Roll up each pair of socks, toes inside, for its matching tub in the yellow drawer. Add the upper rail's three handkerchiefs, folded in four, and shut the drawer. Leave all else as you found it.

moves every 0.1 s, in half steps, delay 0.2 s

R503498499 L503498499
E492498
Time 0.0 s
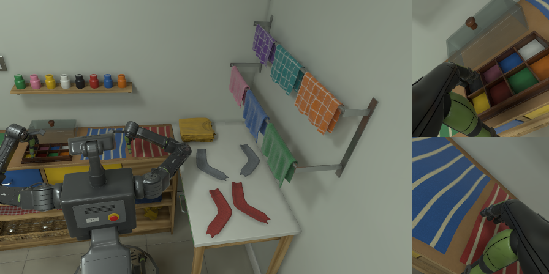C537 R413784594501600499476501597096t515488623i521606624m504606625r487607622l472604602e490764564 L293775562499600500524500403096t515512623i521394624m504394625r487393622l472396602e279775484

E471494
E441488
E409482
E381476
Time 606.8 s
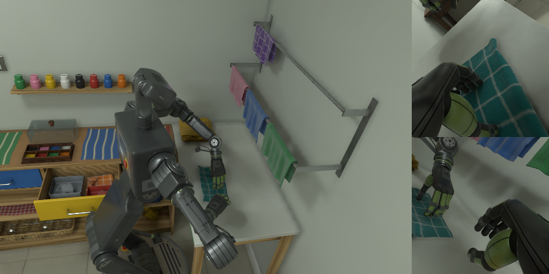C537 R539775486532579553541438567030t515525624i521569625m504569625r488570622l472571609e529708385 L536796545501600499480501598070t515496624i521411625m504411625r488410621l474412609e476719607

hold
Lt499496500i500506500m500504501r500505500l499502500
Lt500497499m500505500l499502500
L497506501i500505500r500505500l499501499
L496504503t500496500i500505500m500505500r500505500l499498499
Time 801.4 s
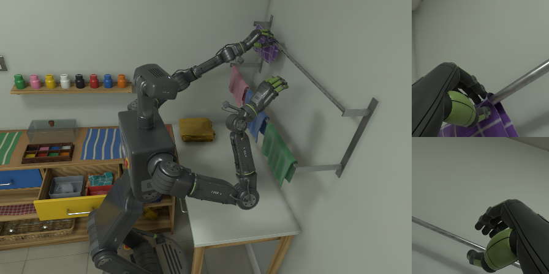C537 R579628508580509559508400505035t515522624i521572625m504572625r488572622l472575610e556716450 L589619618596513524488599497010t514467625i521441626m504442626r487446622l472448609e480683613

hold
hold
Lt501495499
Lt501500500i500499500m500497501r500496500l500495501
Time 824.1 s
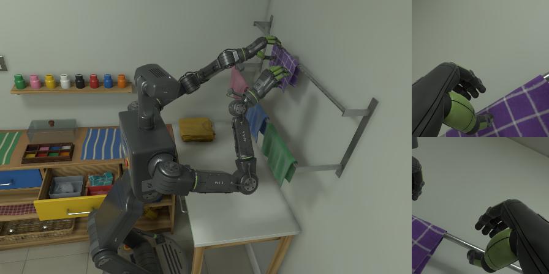C537 R585624529587506549505400503035t515522624i521572625m504572625r488572622l472575610e556710464 L586616576594529518472596495036t515478625i521427626m504428625r487427622l472425609e493679602

R507492539502508497500e501472513 L485490553499504512500
R508490537502508497500e501468513 L488490552499504512500
R508490537501508498500e500466514 L490490554498504510500
R509492536501506498500e499468512 L491490552498504510500
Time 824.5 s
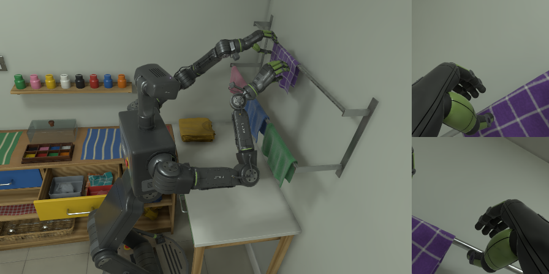C537 R587623538590503543502400501035t515522624i521572625m504572625r488572622l472575610e556704467 L583615588592537515463593495036t515478625i521427626m504428625r487427622l472425609e486675607

R509492533501506498500e495472521 L492488550498502510500
R508492530501506498500 L494488547499502509500
R506494526501506498500 L496490541499502509500
R505494518501504498500 L496492531500502507500
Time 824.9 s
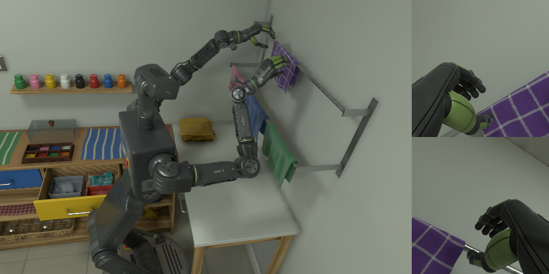C537 R590622546593501538501400501035t515522624i521572625m504572625r488572622l472575610e556697470 L582613600588545511455589494036t515478625i521427626m504428625r487427622l472425609e482672609

R502496511501502498500 L496492519501502506500
R501496503 L497494508
hold
L499498494
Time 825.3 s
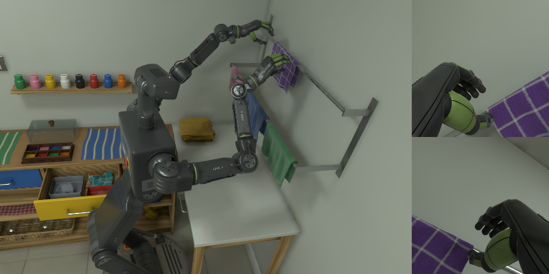C537 R591621551594500535500400500035t515522624i521572625m504572625r488572622l472575610e554695475 L581612607586550510451587495036t515478625i521427626m504428625r487427622l472425609e481669608

hold
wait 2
L499498494
L500498493
hold
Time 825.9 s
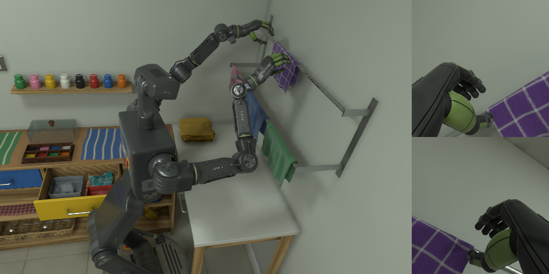C537 R591621551593500536500400500035t515522624i521572625m504572625r488572622l472575610e554695475 L581612607586550510451587495036t515478625i521427626m504428625r487427622l472425609e481669608

hold
hold
R504498498 L505500496499500504500
R512498501499500497500t500501500l500499500 L512502496500500507500i500501500r500501500l500501500
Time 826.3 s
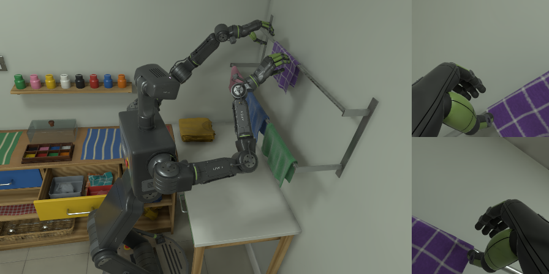C537 R591621551593500536500400500035t515522624i521572625m504572625r488572622l472575610e554695475 L581612606586550510451587495036t515478625i521427626m504428625r487427622l472425609e481669608

R519500501501500496500i500499500 L521504498499500512500
R526500501502500494500i500501500 L526506498497500515500t500499500m500501500
R525500503i500499500m500499500 L528506498499500516500i500501500r500501500
R522500503502500497500 L524504497500502514500
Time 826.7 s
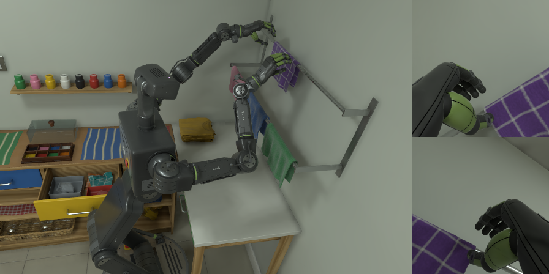C537 R594621552593499536498400500035t515522624i521572625m504572625r488572622l472574610e554695475 L584613607583554509446584494035t515478625i521428626m504428625r487428622l472426609e483666606

R513498502502500497500 L516504499499500512500
R510498500 L508502498498500506500
R503496499501500498500 L502500497501500503500
hold
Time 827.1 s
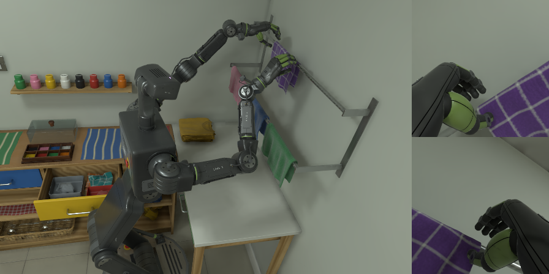C537 R599621553593496535496400499034t515522624i521571625m504571625r488572622l472574610e554696476 L590615607577563508437578493034t515477625i521429625m504429625r487428622l472426609e487660599

hold
hold
hold
hold
hold
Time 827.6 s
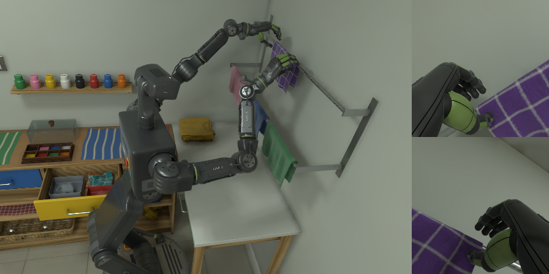C537 R600621554593495535495400498034t515522624i521571625m504571625r488572622l472574610e554696476 L590615607576564508436577493033t515477625i521429625m504429625r487428622l472426609e488660598

hold
L497498493
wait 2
L498498496
R499498494r500499500 Ll500501500
R502498497 L501500496
R507498497t500503500i500499500m500499500l500499500 L505504496t500499500i500501500m500501500r500501500
R508498498t500508499i500497500m500498500 L507506497
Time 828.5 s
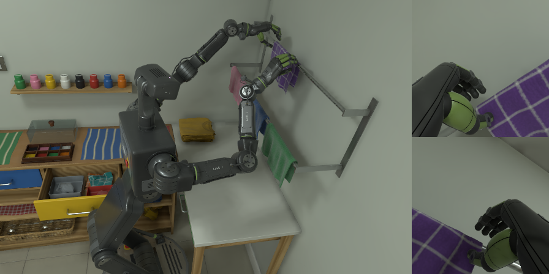C537 R600621553593495535495400498034t515522624i521571625m504571625r488572622l472574610e554696476 L590616607576564508436577493033t515477625i521429625m504429625r487428622l472426609e488660598

R508498498t500501500i500499500m500499500 L506506499l500501500
R508498498 L504506498
R508496498 L505506496
R508496498r500499500l500499500e500494500 L507504497t500499500i500501500r500501500
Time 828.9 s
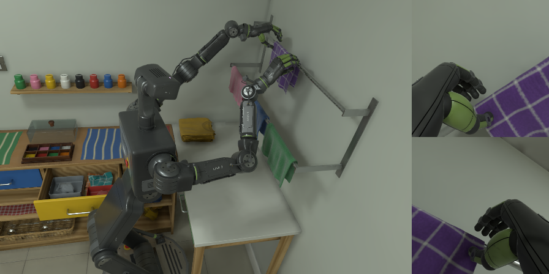C537 R602621554593495535495400498027t515527624i521569625m504569625r488571622l472573610e553695476 L592617607576564508436577493032t515477625i521430625m504430625r487429622l472427609e489660598

R508498498e501492498 L507504497
R508498498 L505506496
R507498497 L504506498
R504496498 L502502497
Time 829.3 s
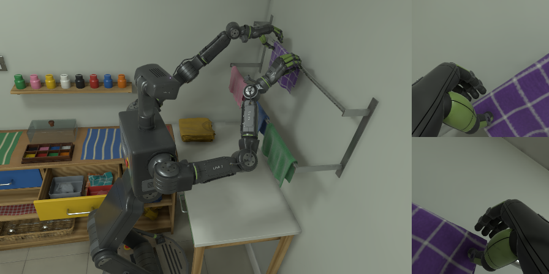C537 R604621555593495535495400498030t515524624i521570625m504569625r488570622l472572610e553694476 L594618608576564508436577493031t515476625i521431625m504430625r487430622l472428609e490661597

L501500496
hold
R499498494
hold
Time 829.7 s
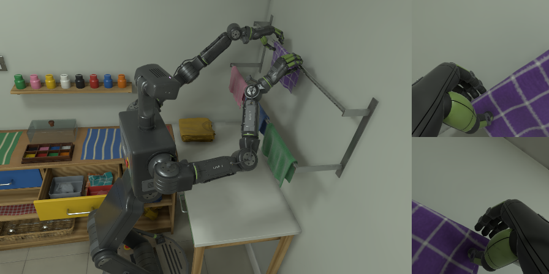C537 R606621555593495535495400498030t515524624i521570625m504569625r488570622l472572610e553694477 L595620608576564508436577493031t515476625i521431625m504430625r487430622l472428609e490662597

hold
hold
hold
R498498496t500505500i500496500m500495500r499494500l500495500 Lt500494500i500505500m500505500r500506500l500505500
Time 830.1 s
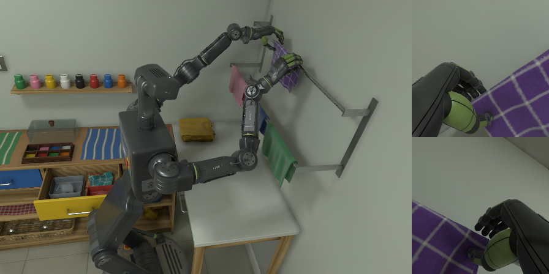C537 R606621555593495535495400498031t515524624i521570625m504569625r488570622l472572610e553694477 L595620608576564508436577493031t515476625i521431625m504430625r487430622l472428609e490662597

hold
Rt500505500i500496500m500495500r500494500l500495500 Lt500494500i500505500m500505500r500506500l500505500
Rt500504500i500496500m500495500r500494500l500494500 Lt500495500i500505500m500505500r500506500l500506500
Rt500504500i500496500m500495500r500494500l500494500 Lt500495500i500505500m500505500r500506500l500506500
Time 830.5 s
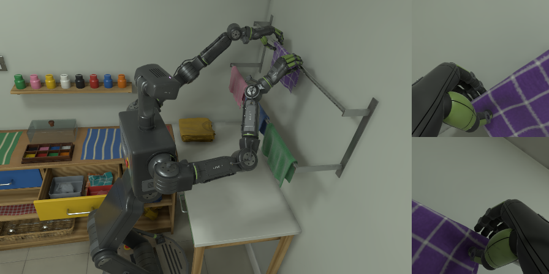C537 R606621555593495535495400498024t515528624i521567625m504566625r487566622l472568610e553694477 L595620608576564508436577493023t515472625i521435626m504434625r487435622l472431609e490662597

Rt500504500i500496500m500494500r500494500l500494500 Lt500495500i500506500m500505500r500506500l500506500
Rt500505500i500496500m500494499r500499499l500494500 Lt500495500i500506500m500505500r500506500l500506500
Rt500506500i500496500m500493499l500494500 Lt500493499i500508499m500506500r500501499l500506500
Rt500503499i500495500m501497499l500494500 Lt500494499i500504499m500506499l500506500
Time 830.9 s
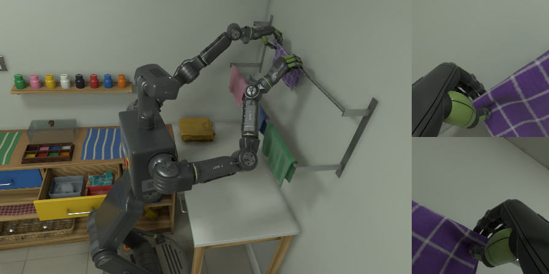C537 R606621555593495535495400498017t515530625i521562625m504562626r487560623l472561610e553694477 L595620608576564508436577493013t515467625i521439626m504439626r487441622l472438610e490662597

Ri500494500l500494500 L498500496t500496499m501508499l500506500
Ri500493499l500499499 Lt500494498i499507498m501504498l500501499
Rt500503499i499491499 Lt500489497i499509498m501505498l501503499
Rt500507498i499494498m500496498l501499499 Lt501485496i499511497m500505497
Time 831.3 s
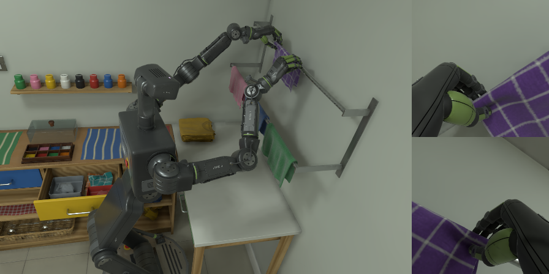C537 R605621555593495535495400498016t515530625i522560627m504561627r487560621l472555610e553694477 L595619608576564508436577494012t515467626i522439627m503441627r487441622l472444610e490661597

Rt501511497i499492497m500495498l500499500 Lt501483495i499512496m500506497r501502499l500502500
Rt501513497i499491497
Rt501511497i500491497 Ll501502499
R499500497500500500500 Lr500501500l501503499
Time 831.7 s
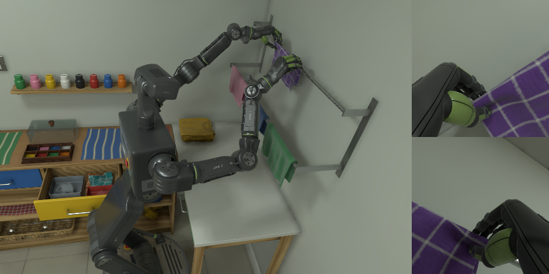C537 R605621555593495535495400498015t515530625i521560627m504561626r487560621l472555609e553694477 L595619608576564508436577494011t515467625i521440627m504442627r487441622l472445610e490661597

hold
Ll501502499
hold
hold
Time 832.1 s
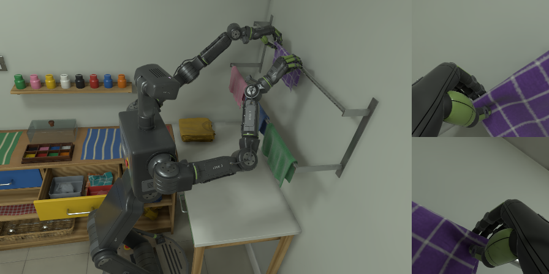C537 R605621555593495535495400499015t515530625i522560627m504561626r487560621l472555609e553694477 L595619608576564508436577494011t515467625i521440627m504442627r488441622l472445610e490661597

L495498497t502478492i499515495m501508496r500502499
R498502496 Lt502474490i499517494m501509496r500503499
R496502495 L492496497
R495500494
R493500495t501512497m500494498 L491494496t502474490
R492500494t501513497i498490497 L489492495
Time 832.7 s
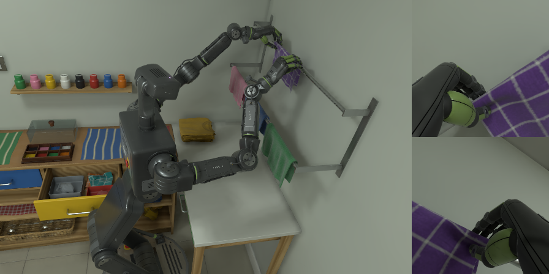C537 R605621555593495535495400499015t515531625i522560627m504561627r487560621l472555609e553694476 L595620608576564508436577494010t515466625i521440627m504442627r487442622l472445609e490661597

R492500494t501514496i498489496m500493497r501499500 L488492496
R490500493t501515496i499488496 L486490495498500499500
Rt501516496i499487496l500499500
R492500494t501516495m500492497r500498499 L485488494
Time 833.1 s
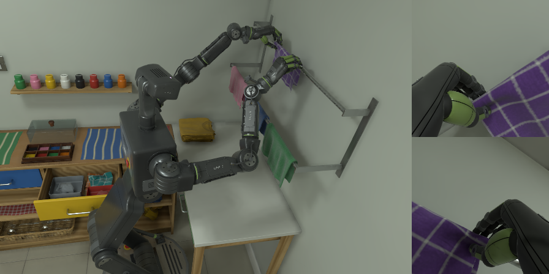C537 R605621555593495535495400499014t515532624i521561627m504562627r488561622l472554609e554694476 L595620608576564508436576494010t515466625i521440627m504442627r487442622l472445609e490661597

R493500493t501513496i499489496m500493497 L483486496
Rt500507498i500492497m500495498r499500500 L482486495
R500500493i500494498l500499500 L482484495
R500500493t500505499 L480482494
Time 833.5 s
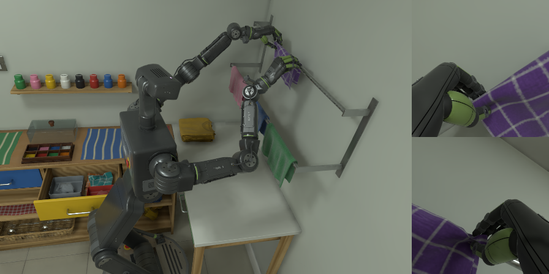C537 R603621554593494536494400499005t516538623i521556625m504559625r488559621l472554609e554695476 L595620608576565508436576494010t515466625i521440627m504441627r487441622l472444609e490661597

R497500493t500506498i500495499 L477480494
R496500492t500507498m500496499r501499500 L475478495
R493500493t500507498i500494498l500499500 L473476493
R491500492t501507498i499493498m501495499 L470474494
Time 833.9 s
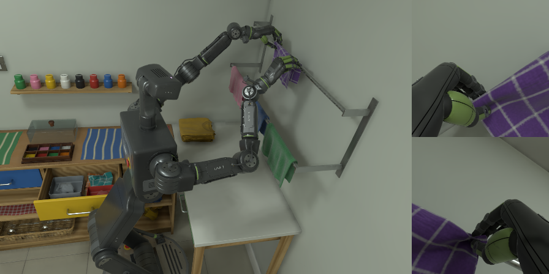C537 R603621554593494536495400499002t516540623i521555625m504559625r487559621l472553609e554695476 L595620608576565508435576494011t515466625i521439627m504441627r487441622l472444609e490661597

R490498493t501509497i499493497m501494498r500499500 L469472493
R489498492t501510497i499492497l500499500 L469472493l500501500
R486498493t501511496i500491497m500494498 L469472493
R487498494t501513495m500494497r500499500 L472478495
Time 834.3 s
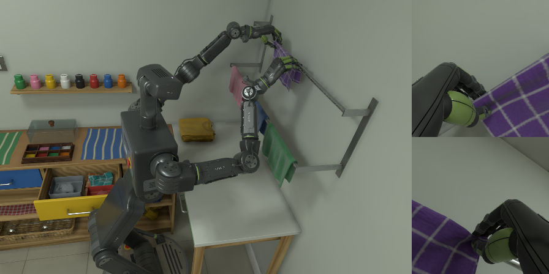C537 R602621553593495535495400499001t515540623i521554625m504558626r488558621l473552609e554695475 L594619608575565507435576493013t515466625i521438627m504439628r487441622l473446609e489661598

R493498495t501508497i499492497m500496498l500499500 L491496499t502481492l500501500
R504502498t500506498i499494498m500497499 L504500498r500501500
L505500496
Ll500501500
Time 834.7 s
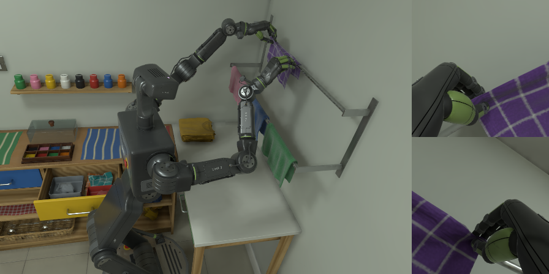C537 R599621553593494535495400498000t516540623i521554626m504556625r488557621l473551609e554696475 L588615608577564508436577493000t516459623i520445625m504446625r488444621l473446609e487660598

Lr500501500
Ri499493498 L492494494
Ll500501500
Lr500501500
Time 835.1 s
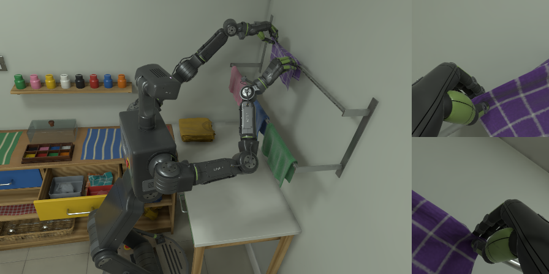C537 R600622553593495535495400499000t515540623i521554626m504555625r488557621l473551609e554696475 L590615608576564507436577493000t516459623i520445626m504446625r488445621l473447609e488660598

Rm500497499l500499500
Ll500501500
Lr500501500
Rt501508498
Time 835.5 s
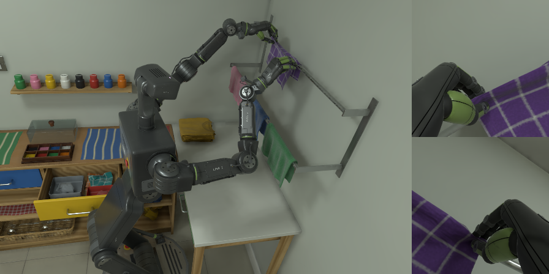C537 R600621553593495535495400499000t515539623i521553626m504555625r488557621l473550609e554696475 L589615608576564507436577493000t516459623i520445626m504446625r488446621l473448609e488660598

R496498495 Ll500501500
Lr500501500
Rm500497499
Ri500493497
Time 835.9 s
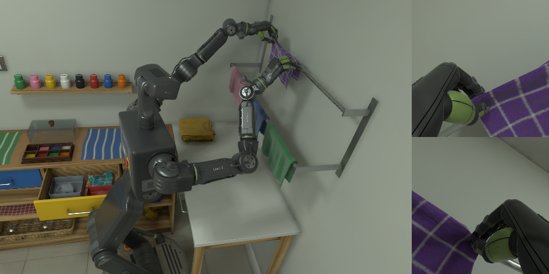C537 R600621553593495535495400499000t515539624i521554626m504555625r488557621l473550609e554696475 L589615607576564507436577493000t516459623i520445626m504446625r488447621l473449609e488660598

Rl500499500 Lr500501500
Rm501496498
hold
Lr500501500
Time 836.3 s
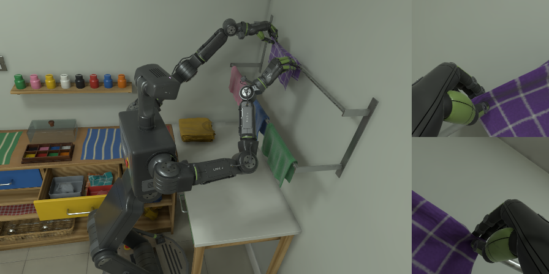C537 R600622553593495535495400499000t515539624i521553626m504555626r488557621l473549609e554696475 L589615608576564507436577493000t516459623i520445626m504446625r488448621l473450609e488660598

hold
hold
Lr500501500
hold
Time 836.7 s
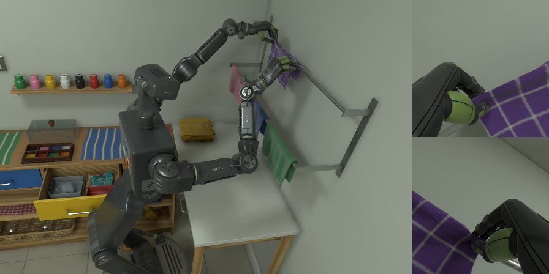C537 R600622553593495535495400499000t516539624i521553626m504555625r488557621l473549609e554696475 L589615607576564507436577493000t516459623i520445626m504446625r488449621l473450609e488660598

hold
Lr500501500
hold
Lr500501500
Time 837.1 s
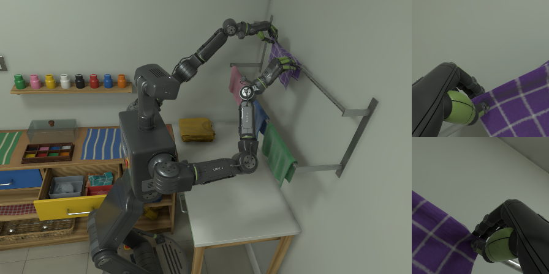C537 R600622553593495535495400499000t516539624i521553626m504555625r488557621l473549609e554696475 L589615607576564507436577493000t516459623i520445626m504446625r488450621l473450609e488660598

Lr500501500
hold
Lr500501500
hold
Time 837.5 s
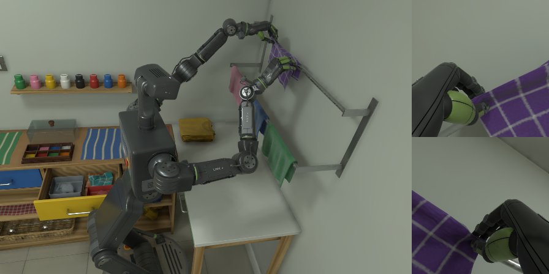C537 R600622553593495535495400499000t516539624i521553626m504555625r488557621l473549609e554696475 L589615607576564507436577493000t516459623i520445626m504446625r488451621l473450609e488660598

Lr500501500
Lr500501499
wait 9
R492494494 L492496494501502498500
R486490495501502503500 L487496494
R477486494498502506500 L481496492501504496500
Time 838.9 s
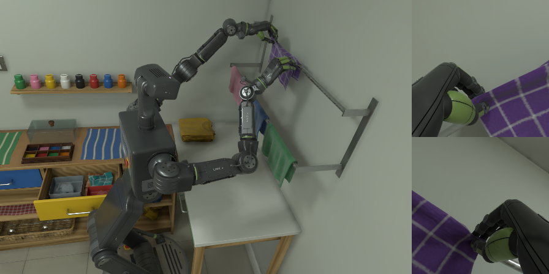C537 R600622553593495535495400499000t516539624i521553626m504555625r488557621l473549609e554696475 L589615607576564507436577493000t516459623i520445626m504446625r488453620l473450609e488660598

R472484495497500508500 L477494491500506493500e485514521
R471484492498500506500i499493498 L475494490500508493500
R471482492498502506500 L475494490500508493500
R474484492498502506500 L478494487500506493500
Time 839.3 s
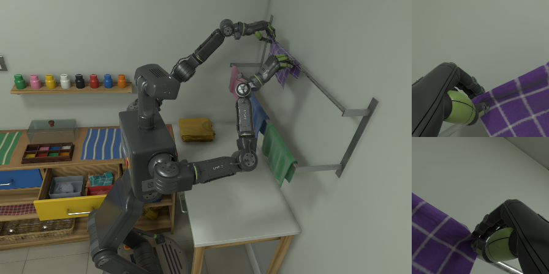C537 R595619552594499535499400500000t516539624i521553626m504555625r488557621l473549609e553694476 L585614606579561505439579496000t516459623i520445626m504446625r488453620l473450609e485662602

R477486494498502506500 L481494489502504494500
R483488493t501509497e499482502 L484496491501504496500
R487490494499500504500e499484502 L489496492499504497500
hold
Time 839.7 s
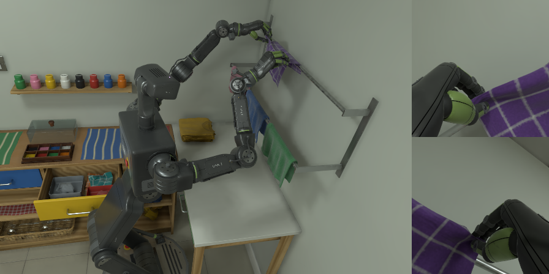C537 R590617552594504534504400501000t515539624i521553626m504555625r488557621l473549609e553691478 L581613605582557502443582499000t516459623i520445626m504446625r488453620l473450609e482665606

R495498497500500500500
R498498496
hold
L496498495501500498500
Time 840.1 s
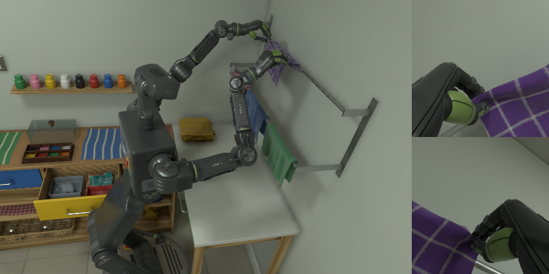C537 R589616551594505533505400502000t515539624i521553626m504555625r488557621l473549609e553689478 L580613605583556501444583499000t516459623i520445626m504446625r488453620l473450609e482666607

hold
hold
hold
hold
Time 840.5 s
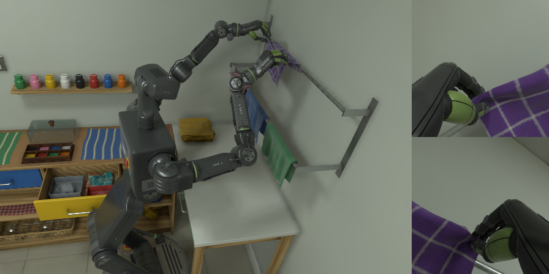C537 R589616552594505533505400502000t515539624i521553626m504555625r488557621l473549609e553689478 L580613604583556501444583499000t516459623i520445626m504446625r488453620l473450609e481667607

hold
hold
hold
hold
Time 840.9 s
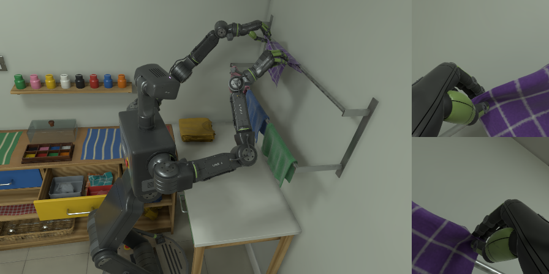C537 R589616552594505533505400502000t515539624i521553626m504555625r488557621l473549609e553689478 L580613604583556501444583500000t516459623i520445626m504446625r488453620l473450609e481667607

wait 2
R486492493498500503500 L487496494499500497500
R472486488497500508500 L472496491500500493500
R453482484496500512500 L456498486501500491500
R442484482495500514500e492474511 L443498484502500490500
R436490480494500515500e494462501 L438500481501500491500
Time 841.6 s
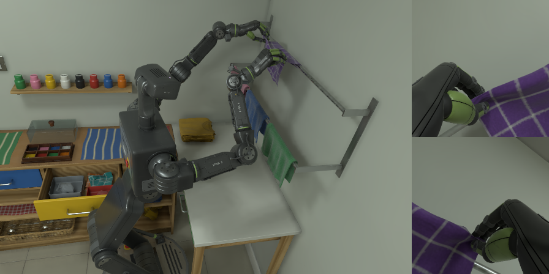C537 R586615550594509533509400503000t515539624i521553626m504555625r488557621l473549609e552688479 L577613604585553501447585499000t516459623i520445626m504446625r488453620l473450609e480669609

R438498477494500515500e496460495 L439504479499500494500
R441506476495500514500t501510497i500492497e493472503 L443512477500502497500
R444512478495500514500t501512496i499491497m500496499r500499500e493474503 L446516477500502497500
R448518481494500515500t501510497i499492498e494470498 L449526479
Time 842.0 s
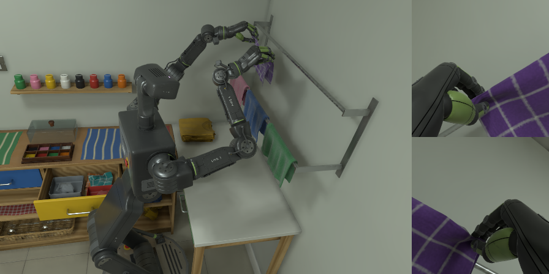C537 R572614547592521533519402507000t515539624i521553626m504555625r488557621l473549609e551680480 L564614600588548501452588499000t516459623i520445626m504446625r488453620l473450609e471674616

R453522480495500518500t501512496i499491497m500495498e493476503 L453532480501500498500
R465532480494500520500t501516495i499490496m500495498r500499500e496488502 L465544480502500501500
R474542482494500520500t502518493i499489495m500494497e500488493 L474550482499500504500
R484550481495500518500t501516494i499490496m500495498e504500491 L481556482
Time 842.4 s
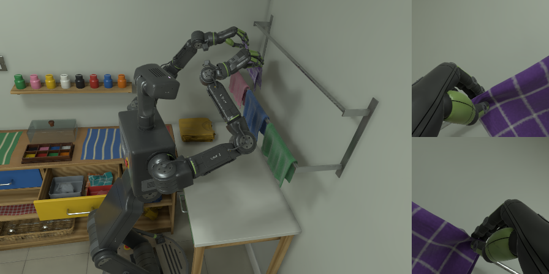C537 R561619543589533532531406511000t515538624i521552626m504554625r488556621l473549609e549675480 L553621597589546501454589500000t516459623i520445626m504446625r488453620l473450609e462680621

R488554482493500517500t502518493i499488495m500494497r500499500e504512498 L487556481501502506500
R490556486494500515500t501516494i499489496 L490556483501502508500
R490556486495502514500t502518493i499488495 L490556486500500507500
R490550490496500512500t501511496i500491497m501496498e507504486 L492554487500500507500
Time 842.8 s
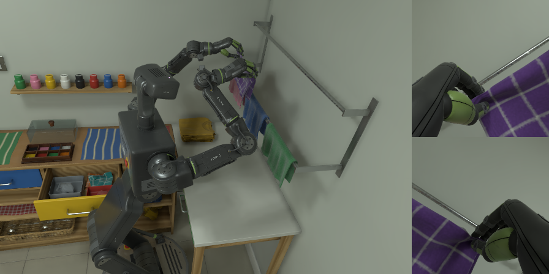C537 R558631540584546530543411516000t515539624i520553626m503554626r488555621l473549609e550675478 L550634593587550501450587500000t516459623i520445626m504446625r488453620l473450609e455686624

R491546492495498511500t501510497i500492497e511438432 L494548488500500507500
R496548485496500512500t501512496i500491497e507416412 L495548487500500507500
R500554478497502515500t501515495i499489496m501495498r500499500e501442432 L497554483500500507500
R500558483495500514500t501517494i499488496m500494498e500472458 L499558484501500508500
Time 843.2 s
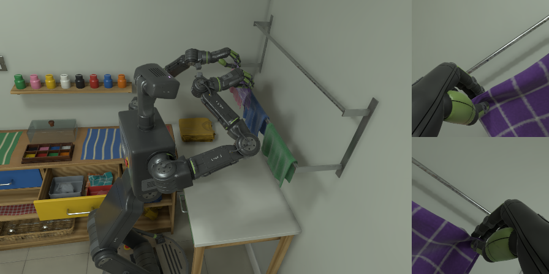C537 R556643538580554528550416519000t515539624i521553626m504554626r488555621l473549609e552673472 L548646592584554501446584499000t516459623i520445626m504446625r488453620l473450609e450691625

R501558488495500514500t502519492i499487495m500494497e503488471 L500560490500500510500
R503558492496500512500t502521491i499486494m500493496r500498499e504496476 L501560491500500510500
R503558492495500511500t502520492i499487495m501493497e502494477 L504560491500500510500
R502556490495500511500t501513495i498491496m501495498r499500500e499486473 L504560488500502510500
